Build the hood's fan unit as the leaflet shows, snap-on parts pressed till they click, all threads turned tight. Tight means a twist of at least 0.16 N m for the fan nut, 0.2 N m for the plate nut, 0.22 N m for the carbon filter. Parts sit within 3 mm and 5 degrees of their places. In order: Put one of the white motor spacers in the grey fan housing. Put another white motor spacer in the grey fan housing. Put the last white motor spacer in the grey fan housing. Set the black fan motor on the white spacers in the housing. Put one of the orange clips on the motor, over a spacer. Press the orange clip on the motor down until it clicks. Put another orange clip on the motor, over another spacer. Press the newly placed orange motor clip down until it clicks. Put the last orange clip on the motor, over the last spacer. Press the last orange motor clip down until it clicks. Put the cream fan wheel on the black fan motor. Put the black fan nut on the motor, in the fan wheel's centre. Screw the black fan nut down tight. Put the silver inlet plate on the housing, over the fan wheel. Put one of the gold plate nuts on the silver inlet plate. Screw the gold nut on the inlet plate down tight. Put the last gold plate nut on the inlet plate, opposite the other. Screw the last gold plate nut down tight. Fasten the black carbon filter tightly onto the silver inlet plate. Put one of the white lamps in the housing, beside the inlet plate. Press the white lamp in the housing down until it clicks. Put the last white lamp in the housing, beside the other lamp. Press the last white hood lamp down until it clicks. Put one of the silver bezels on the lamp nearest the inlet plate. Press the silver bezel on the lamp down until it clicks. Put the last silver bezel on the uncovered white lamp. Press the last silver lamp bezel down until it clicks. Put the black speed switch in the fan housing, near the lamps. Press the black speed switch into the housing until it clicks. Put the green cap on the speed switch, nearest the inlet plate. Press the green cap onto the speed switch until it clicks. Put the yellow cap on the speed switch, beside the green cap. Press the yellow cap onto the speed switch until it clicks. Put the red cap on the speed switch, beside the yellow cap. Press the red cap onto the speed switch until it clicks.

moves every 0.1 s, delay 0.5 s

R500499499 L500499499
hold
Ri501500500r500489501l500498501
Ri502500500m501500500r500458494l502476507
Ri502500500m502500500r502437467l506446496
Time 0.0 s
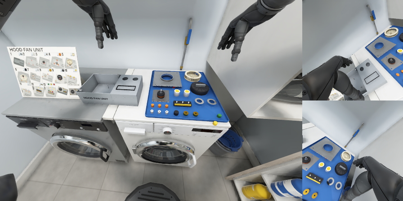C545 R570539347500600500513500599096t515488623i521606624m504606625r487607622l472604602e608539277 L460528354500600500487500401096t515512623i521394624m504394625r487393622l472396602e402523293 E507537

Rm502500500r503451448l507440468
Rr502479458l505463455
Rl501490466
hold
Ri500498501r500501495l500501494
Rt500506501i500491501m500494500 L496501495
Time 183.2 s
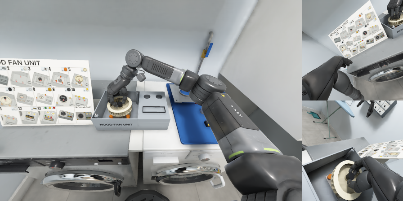C542 R466593341501600500404501472019t514531624i524565626m506565625r490541562l479539556e559557325 L378564256500600500525500403096t515512623i521394624m504394625r487393622l472396602e375561170 E480535

R501498499500548500500e484472497
R501499499500552500500
R501499499500557500500r499501499l500501499
R501499499500560500500e450483496
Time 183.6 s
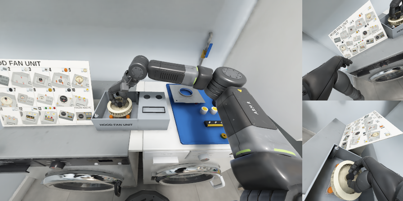C542 R466593341501600500407501537019t514531624i525564626m506564625r491540559l479540553e566547324 L378564256500600500525500403096t515512623i521394624m504394625r487393622l472396602e375562170 E480535

R501499499500561500500
R500499499500561499500
R500499499500560499500t503510497i498493498m500497499r500501499e444500490
R501499499500543500500t501504499i499497499m500499499
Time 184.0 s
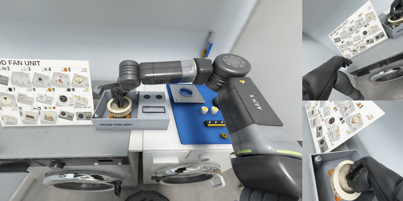C542 R466593340500600500452501588018t514531624i525564626m506564625r490542557l479541552e557538323 L378564256500600500525500403096t515512623i521394624m504394625r487393622l472396602e375562170 E480535

R501499499500519500500t500499500i500501500m500501500r500499500
R502499499500487500500i500501500m500501500r500499500
R502499500500460500500t501499500i500502500m500502500
R502499500500444500500t501498500i500502500m500502500e550500509
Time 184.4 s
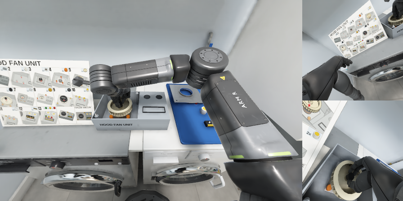C542 R466593341500600500530500595019t514530624i525564626m506563625r490542556l478542551e537536321 L378564256500600500525500403096t515512623i521394624m504394625r487393622l472396602e375561170 E480535

R502499500499439500500t500497500i500503500m500503500
R501499499499439500500i500502500m500501500e552507505
R501499499500440501500t500499500i500502500r500500503l500499501
R501499500500443501500i499500499r500499503l500498505e540512501
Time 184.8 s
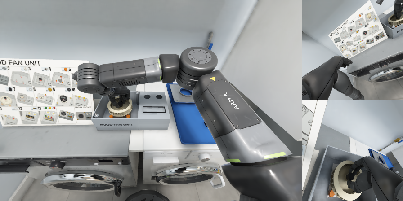C542 R466593340500600500526500597023t514528625i525566626m505565625r490542556l478542551e538535321 L379564256500600500525500403096t515512623i521394624m504394625r487393622l472396602e376561170 E480535

R502499500500446501500t500501500m501500500r500499507l500499504
R501498501500450501500e519515501
R500498501500452502500r500500504l501499503
R500499501499454501500r500500502
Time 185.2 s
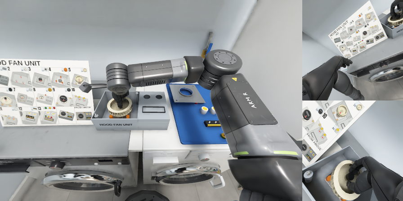C542 R466593340501600500441501580028t514526624i525569626m506567625r490541558l478541552e557538323 L378564256500600500525500403096t515512623i521394624m504394625r487393622l472396602e375562170 E480535

R500499501499466501500i500499500r500500502l501499503
R501499500500483501500
R501499499500495501500r500500501
hold
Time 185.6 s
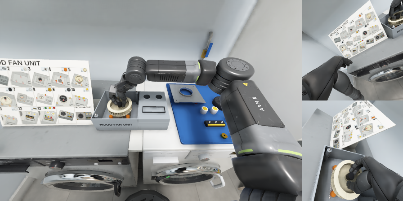C542 R466593340501600500406501534026t515526624i524568625m506567625r490540564l478540556e566544323 L378564256500600500525500403096t515512623i521394624m504394625r487393622l472396602e375562170 E480535

hold
R501499500500499500500t500504500i500497500m500497500
R501499500500498500500t500505500i500496500m500496500
R501499500500499500500t500505500i500496500m500496500
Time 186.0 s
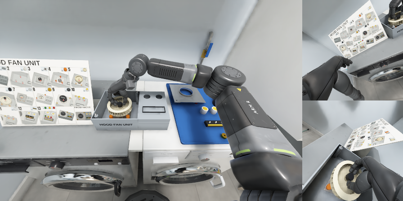C542 R465593341500600500400500504026t515526624i524567625m506567625r490540566l479539559e565549324 L378564256500600500525500403096t515512623i521394624m504394625r487393622l472396602e375561170 E480535

R502499499500503500500t501503499i500499500m499500500
R502499499500518500500t501507498i499498499m500498499r500500499l500501499
R502499499500534500500t501511496i499496498m500496498r500500497l500500497
R501499498500544500500i499495498m500495498l501500497
R501499498501547500500t502510497i499494498m500495498r500500497l501501497e492494500
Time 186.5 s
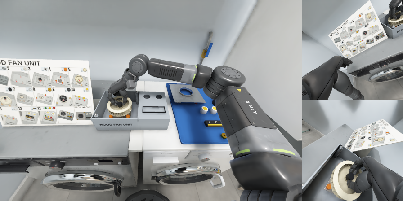C542 R465593341500600500400500502021t515529625i524565626m507564625r490540566l479539559e565550324 L378564256500600500525500403096t515512623i521394624m504394625r487393622l472396602e375561170 E480535

R501499498500548500500r500500497l501501498e483506503
R501499499500553500500i499494499l500500498
R500498499500555500500t502508498i499495499r500500498l500500498
R500498498501540500500t502503500i499498500m500498500r500500501l500501500
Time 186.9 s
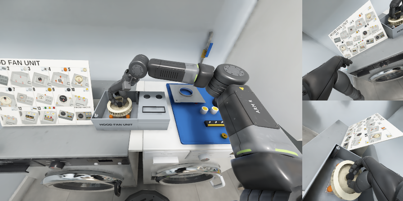C542 R466593341501600500405501531020t514531624i524565625m506565625r490540564l479539557e566544323 L378564256500600500525500403096t515512623i521394624m504394625r487393622l472396602e375561170 E480535

R500498498501519500500t502499500i500500499m500502500l500500501
Rt502499500i500501499m500503500
Rt502498500i500502500m500503500
Ri500501500
